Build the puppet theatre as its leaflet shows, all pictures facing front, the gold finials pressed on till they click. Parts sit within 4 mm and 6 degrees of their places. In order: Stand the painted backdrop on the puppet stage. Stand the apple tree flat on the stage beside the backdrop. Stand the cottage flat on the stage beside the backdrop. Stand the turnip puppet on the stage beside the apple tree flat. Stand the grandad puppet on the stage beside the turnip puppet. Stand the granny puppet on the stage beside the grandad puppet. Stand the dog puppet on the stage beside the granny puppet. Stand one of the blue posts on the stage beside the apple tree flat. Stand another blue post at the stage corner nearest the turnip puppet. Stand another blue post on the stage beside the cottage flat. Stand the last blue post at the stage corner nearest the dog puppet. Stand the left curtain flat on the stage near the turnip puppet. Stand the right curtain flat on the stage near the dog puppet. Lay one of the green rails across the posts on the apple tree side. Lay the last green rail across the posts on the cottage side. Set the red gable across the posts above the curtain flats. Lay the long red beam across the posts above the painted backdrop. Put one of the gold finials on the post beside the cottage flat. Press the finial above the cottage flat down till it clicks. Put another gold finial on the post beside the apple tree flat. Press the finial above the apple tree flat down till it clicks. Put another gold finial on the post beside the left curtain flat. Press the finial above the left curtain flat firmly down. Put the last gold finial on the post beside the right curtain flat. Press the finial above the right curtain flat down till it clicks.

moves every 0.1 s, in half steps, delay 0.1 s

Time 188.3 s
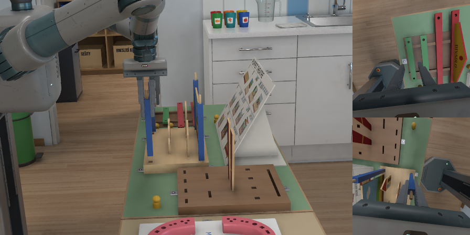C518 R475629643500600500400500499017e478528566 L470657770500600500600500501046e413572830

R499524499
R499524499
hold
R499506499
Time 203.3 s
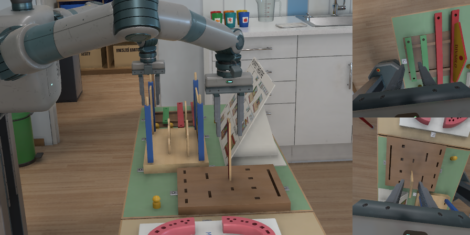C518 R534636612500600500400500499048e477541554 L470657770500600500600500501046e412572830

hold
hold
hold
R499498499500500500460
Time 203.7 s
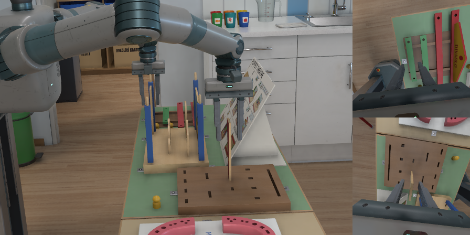C518 R534638612500600500400500499048e477541555 L470656770500600500600500501046e412572830

R499498499500500500460
R497498497500500500470
hold
hold
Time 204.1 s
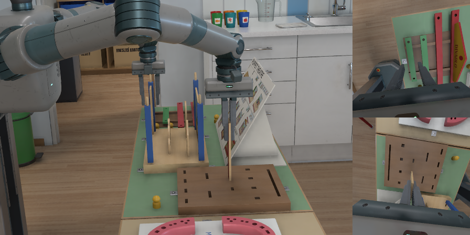C518 R534638612500600500400500499005e477541555 L470657770500600500600500501046e412572830

hold
R499472499
R494444503
R478422515
R454418530
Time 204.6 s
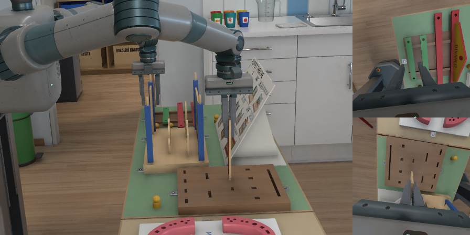C518 R534632613500600500400500499005e476538554 L470657770500600500600500501046e412572830

R438416545
R425418554e480442511
R420422558e481440515
R417424558e481442518
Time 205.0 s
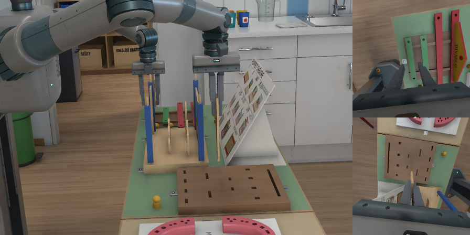C518 R524619619501600500400501499005e473530554 L470656770500600500600500501046e412572830

R416424559e481444521
R416426559
R416426559
R416426559
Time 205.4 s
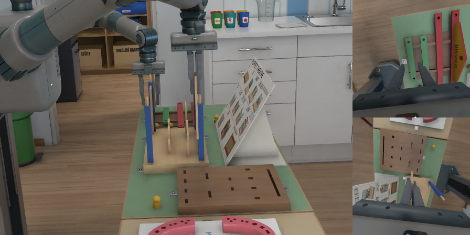C518 R508604632501600500400501499005e468517559 L470657770500600500600500501046e412572830

R416426559
R416426559e477442537
R416426559
R417430561
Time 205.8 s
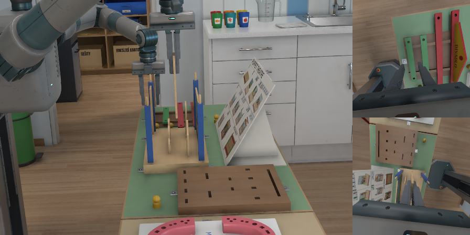C518 R493591643500600500400500499005e463506565 L470656770500600500600500501046e413572830

R413452562
R414482561e490462551
R433536546e507486546
R459582527e526512536
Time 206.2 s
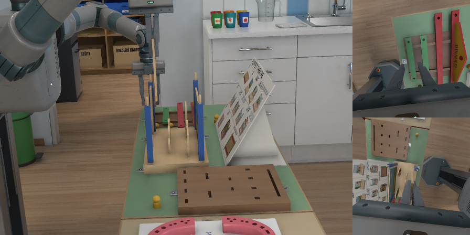C518 R478584654501600500400501499005e461499574 L470657770500600500600500501046e413572830

R483612511e543534528
R494622500e549544523
R497620494e549548520
R498614489e545548516
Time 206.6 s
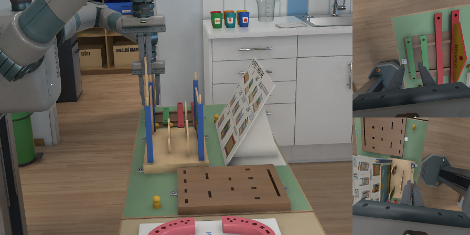C518 R475604656500600500400500499005e468505578 L470656770500600500600500501046e413572830

R496606481e541548511
R497598476e535548505
R498580480e530542505
R498560486
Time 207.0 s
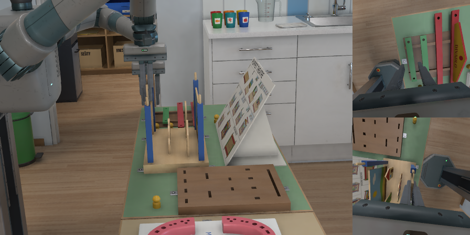C518 R475621654500600500400500499005e474512580 L470657770500600500600500501046e413572830

R497534494
hold
hold
hold
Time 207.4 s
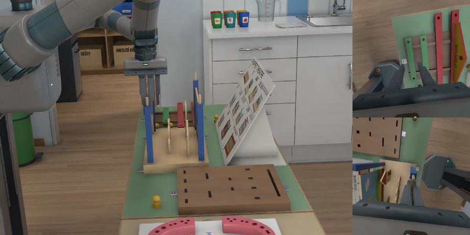C518 R475629653500600500400500499005e477516581 L470657770500600500600500501046e413572830

hold
R500508497
R500518497
R499526499
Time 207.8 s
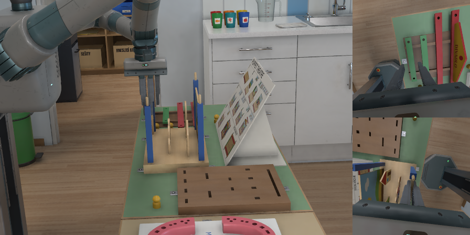C518 R475630652500600500400500499005e477516581 L470656770500600500600500501046e413572830

R499526499
R499524499
R499522499
R499514499
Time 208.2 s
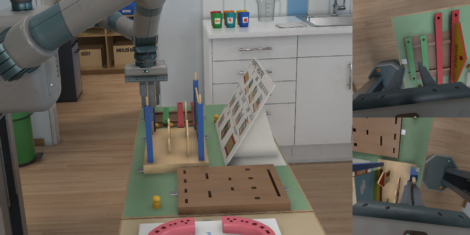C518 R475635653500600500400500499005e479520582 L470657770500600500600500501046e413572830

hold
hold
R497500497
hold
R497500497501500499510
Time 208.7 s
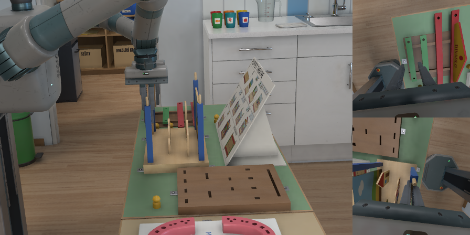C518 R475636653500600500400500499005e480520583 L470656770500600500600500501046e413572830

R499500499500500500507
hold
hold
hold
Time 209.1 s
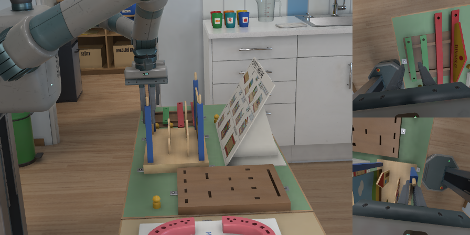C518 R475636653500600500400500499012e480520583 L470657770500600500600500501046e413572830

hold
L497518500
L499538501
L499556501
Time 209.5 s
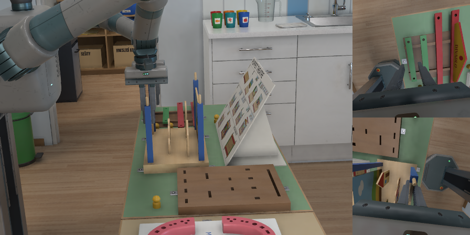C518 R475636653500600500400500499012e480520583 L470658770500600500600500501046e413573830

L500560500
L499552499
L499538499
L497520500
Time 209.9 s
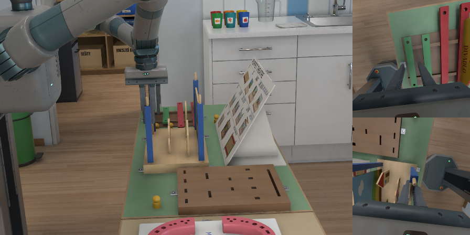C518 R475636653500600500400500499012e480520583 L470669771500600500600500501046e415576829

hold
hold
hold
hold
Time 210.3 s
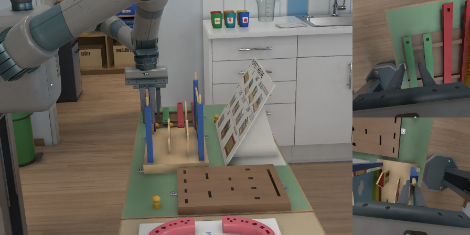C518 R475636653500600500400500499012e480520583 L470671771500600500600500501046e415576829

L500498497500500500460
L499498499500500500460
L499498499500500500475
hold
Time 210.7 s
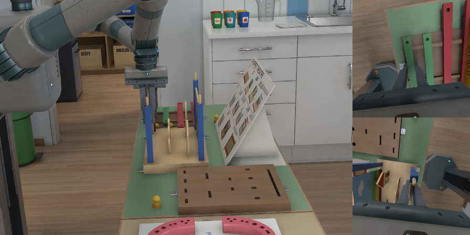C518 R475636653500600500400500499012e480520583 L470671771500600500600500501023e415576829

hold
hold
hold
R497472497e489482494 L500466494500498500500
R497444497e476466486 L502434490500494500500
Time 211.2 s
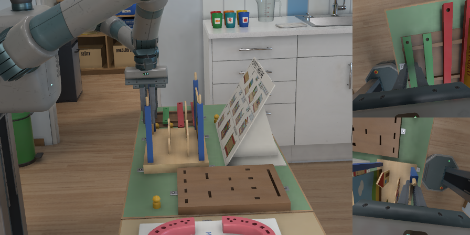C518 R475636653500600500400500499012e479520582 L470670771500600500600500501023e415576829

R497420497e467454479 L509404475501482499500
R497412497 L511396459500470500500
R499402493 L519398447500460500500
R502400485500500500504 L522408444500456500500
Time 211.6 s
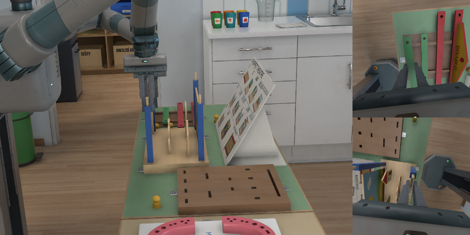C518 R475622652500600500400500499012e473511578 L472654766501600500599499514023e418571829

R503412456 L523416443500454500500
R504434422500500500504e448486412 L520422443500454500500e563464474
R507474396e451510395 L522426441500456500500
R508512383500500500504e460532390 L522428441500456500500
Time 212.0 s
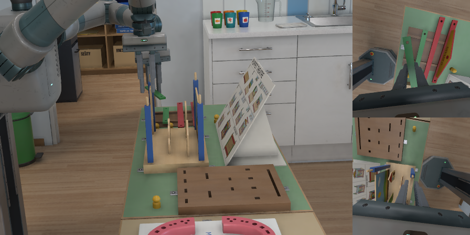C518 R476608644500600500400500499020e463508563 L477640756501600500591499541023e429566825

R508542383e470550394 L522432441500456500500
R510556387500500500504e471558401 L523434443500454500500
R508566391e472568406 L522436444500454500500
R507570393499500499503e472592400 L522436444499454501500
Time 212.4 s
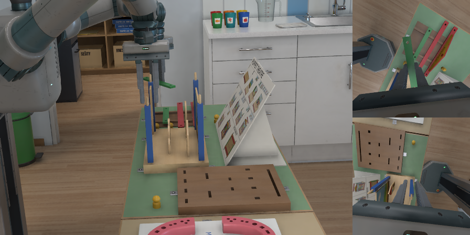C518 R478615623500600501400500499028e458518544 L481628746501600501576499565023e440559818

R505572394e469602403 L522436444500454500500
R508576394497500500504e465616404 L523438443500456500500
R508578397e458608414 L520442443500456500500
R508580400500500500503e450610423 L520444443499456499500
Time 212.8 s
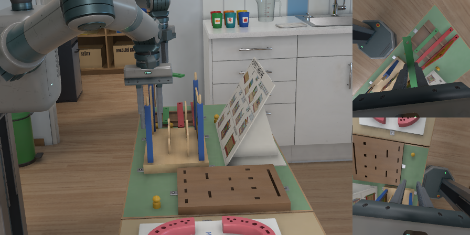C518 R480629604500600501400500499035e451538526 L485617736500600501555499584023e449551811

R506582404499500499500e447594434 L522446444499454499500
R506588410e450582446 L522450444499454499500
R504594422e459584459 L522456444500454500500
R505596438 L522466447500456500500
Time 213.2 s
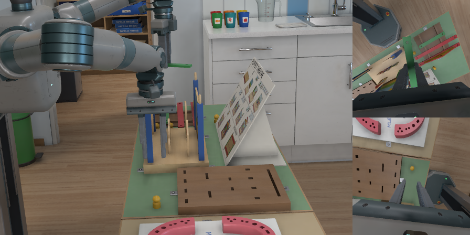C518 R482644587500600501400500499038e441554515 L490607726501600500529499596023e457544802

R501584460 L522486450500456500500
R502562482500500500503 L520508454499460499500
R497534497 L511530468499472499500
L505540485
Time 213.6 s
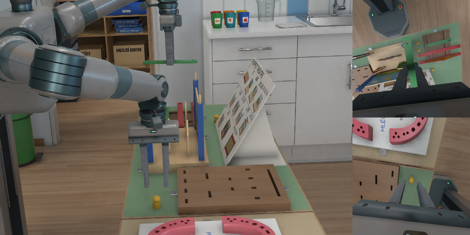C518 R482659580500600501400500499041e440562513 L494606716500600501503499600023e463542795

L500532497
R499498501
hold
L497498500500500500500
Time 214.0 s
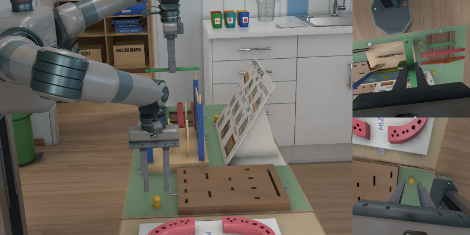C518 R482660580500600501400500499041e440562513 L494611715501600500499500600023e464544795

hold
L499498501
hold
R498498504 L498500504
L497500506
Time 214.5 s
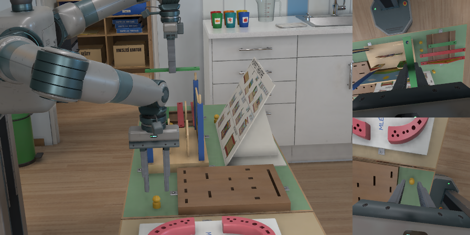C518 R482660580500600501400500499041e440562513 L494611715500600500499500600023e464544795

R498498504
hold
L499498501
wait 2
Re507492502 L499508501
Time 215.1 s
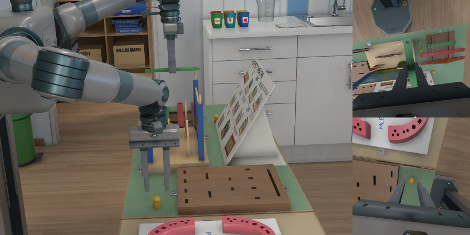C518 R482660581500600501400500499041e440562513 L494611716500600500499500600023e464544795

L501520501
L500526500
L499528501
L499524501
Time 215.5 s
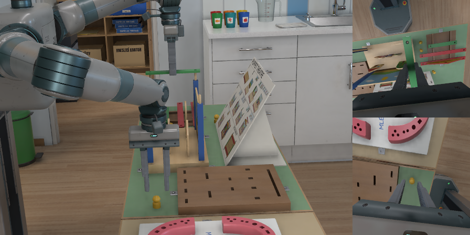C518 R482660581500600500400500499041e441561513 L495615716500600501499499600023e465545795

L499524501
L499524501
L499522501
L497514500
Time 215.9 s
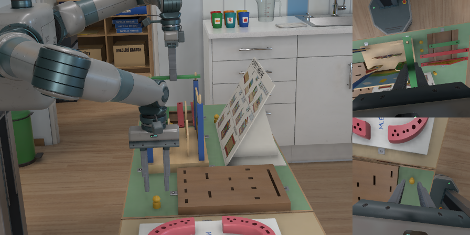C518 R482660581500600501400500499041e441561513 L495619716500600501499499600023e466548795

hold
hold
L499500501
hold
L499500501500500500519
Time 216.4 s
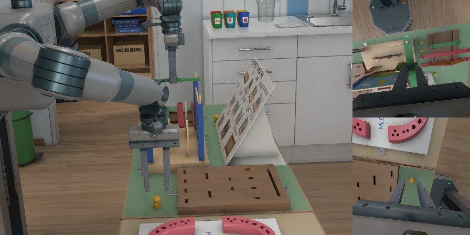C518 R482660581500600501400500499041e441561513 L495620716500600500499500600023e466549795

hold
hold
hold
hold
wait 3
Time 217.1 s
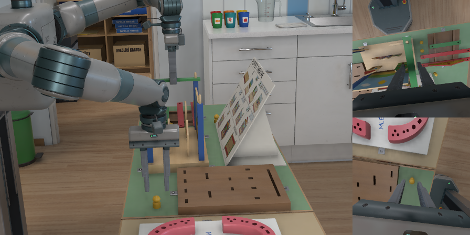C518 R482660581500600501400500499041e441561513 L495621716500600501499499600042e466549795

hold
L497498500
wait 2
L497468503
L497442508500504500500
L494432522499518499500
L490446539500532500500
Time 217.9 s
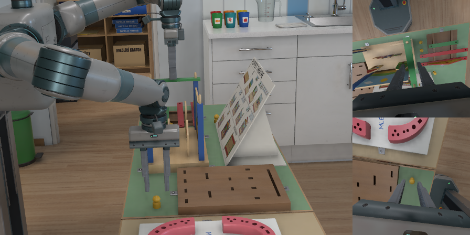C518 R482660581500600501400500499041e441561513 L494613717500600500503500600042e464545796

L488474552500542500500
L490498556500544500500
L490516556500544500500
L490526556500544500500
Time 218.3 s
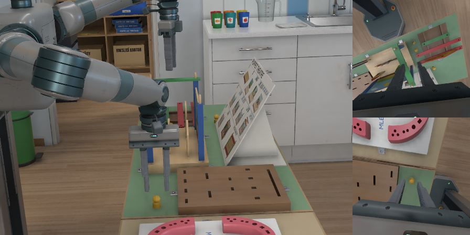C518 R482660581500600501400500499041e441561513 L493611726500600500529500596042e457547804

L488532555501546501500
L487536556501546501500
L488540555501546499500
L488544555501544499500
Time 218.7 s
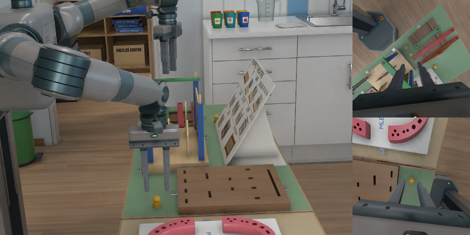C518 R482660581500600501400500499041e441561513 L491617736500600500555500583042e450554811

L488546555500544500500e458528534
L487546556500544500503
L490546556500546500500
L488548555500546500500
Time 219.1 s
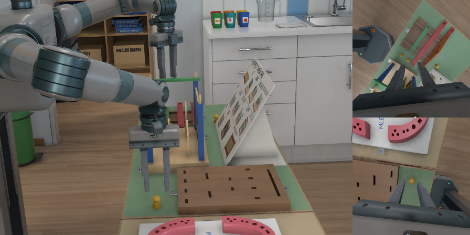C518 R482660581500600501400500499041e441561513 L489626746500600500576500565045e442559817

L490550556501544499500
L490550556501544499500
L488550555501544499500
L490552553500546500500
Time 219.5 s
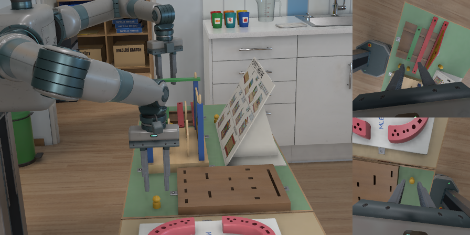C518 R482660581500600501400500499041e441561513 L488635756500600500591500541045e434564822

L488554555500546500500
L488558555500544500500
L490564553501544499500
L488568549501540499500
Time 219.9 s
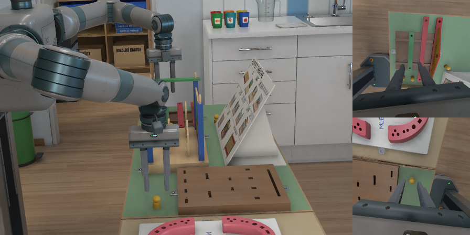C518 R482660581500600501400500499041e441561513 L486646766500600500599500514045e426569826

L492564535501530499500e483512508
L495554518500516500500
L498532507
L499514501
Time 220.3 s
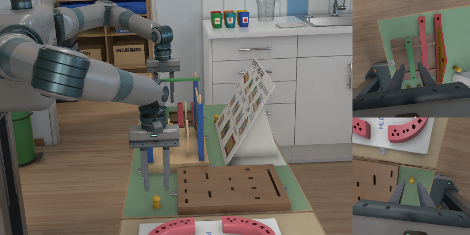C518 R482660581500600500400500499041e441561513 L485656771500600500600500501045e424571827

hold
hold
hold
hold
hold
